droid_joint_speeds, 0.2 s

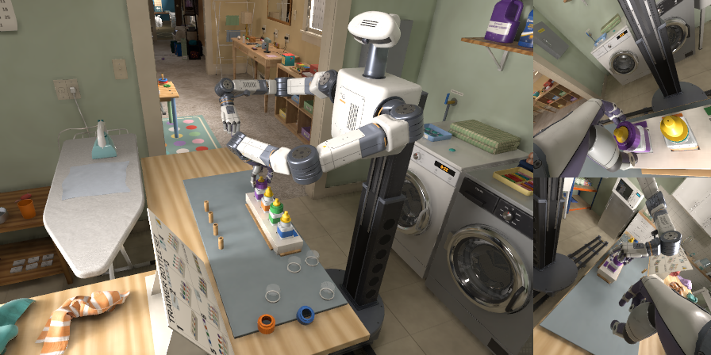R joints 33 71 -29 94 111 -88 -76, 450 -388 226, 0 1 -100, 0 100 1, 16, tips 15 25 124, 15 69 126, 6 43 74, -10 40 66, -22 39 59. L joints 70 -3 -90 66 108 -84 -93, 411 -130 125, 1 1 -100, 94 35 1, 58, tips 15 -10 125, 24 -83 125, 7 -83 125, -10 -40 60, -22 -40 54. Torso joints 830. Base. Camera 849 1027 866, -32 -80 -50, -94 35 4

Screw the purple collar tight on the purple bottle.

[-0.02, 0.01, 0.01, -0.03, 0.02, 0.00, -0.04, 0.84, 0.000, 0.000, 0.000, 0.000, 0.000, 0.000, 0.000, 0.000, 0.000, 0.000, 0.000, 0.000, 0.000, 0.000, 0.000, -0.07, 0.55, 0.01, 0.86, -0.43, 1.14, 1.93, 0.40, 0.000, 0.000, 0.000, 0.000, 0.000, 0.000, 0.000, 0.000, 0.000, 0.000, 0.006, -0.003, 0.006, 0.005, 0.017, -0.001, 0.000, 0.000, 0.00]
